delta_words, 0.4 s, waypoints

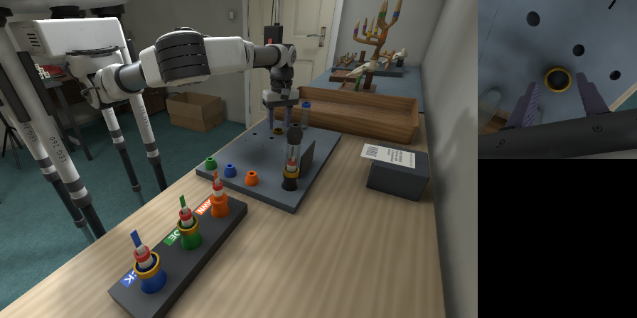R 128 331 743, 0 100 0, -98 0 -21, 50. Camera 387, -2 54 84, 100 4 0

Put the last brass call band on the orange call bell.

R left 1 down 22 near 1 tipaway 0 close 18
